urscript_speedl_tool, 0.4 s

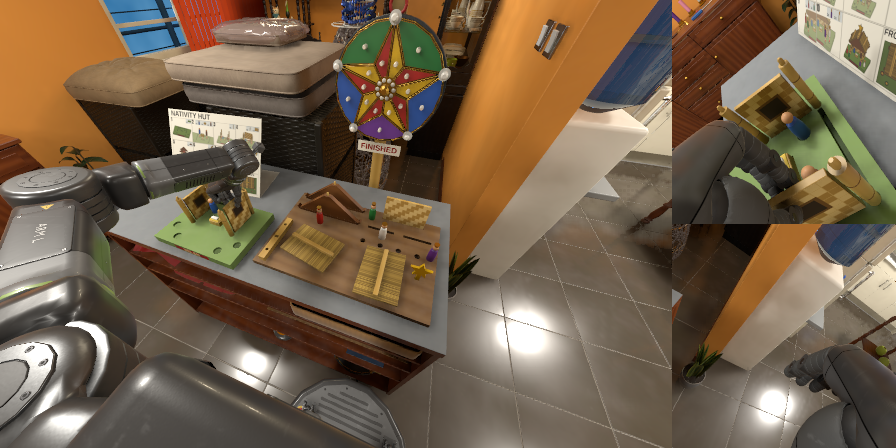R 504 145 144, 0 100 0, 50 0 87, 96, tips 15 -12 123, 21 106 124, 4 106 125, -13 107 122, -28 104 102. L -335 483 548, -3 100 2, 94 3 -33, 3, tips 14 -35 124, 24 -53 126, 6 -54 125, -10 -43 56, -22 -42 51. Base. Head 20 46. Camera 606, 0 73 68, 100 1 0

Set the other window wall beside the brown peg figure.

speedl(in_tool([0.000, -0.001, -0.001, 0.00, 0.00, 0.00]), a=5) # right
rq_move(0) # right
set_thumb([0.000, 0.000, 0.000]) # right
set_index([0.000, 0.000, 0.000]) # right
set_middle([0.000, 0.000, 0.000]) # right
set_ring([0.000, 0.000, 0.000]) # right
set_little([0.000, 0.000, 0.000]) # right
speedl(in_tool([-0.005, 0.000, 0.022, 0.00, 0.02, 0.00]), a=5) # left
rq_move(255) # left
set_thumb([0.000, 0.000, 0.000]) # left
set_index([0.000, 0.000, 0.000]) # left
set_middle([0.000, 0.000, 0.000]) # left
set_ring([0.000, 0.000, 0.000]) # left
set_little([0.000, 0.000, 0.000]) # left
set_base([0.000, 0.000, 0.000])
set_head([0.00, 0.00])
